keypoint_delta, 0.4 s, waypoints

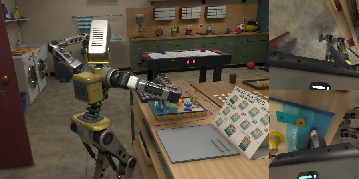R 177 659 1574, 0 100 0, -83 0 -56, 23. L -414 389 1955, 0 100 0, 76 0 -66, 110. Base. Camera 748, -1 32 95, 100 3 0

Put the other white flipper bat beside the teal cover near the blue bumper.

R500509501494500496504500503 B500500500
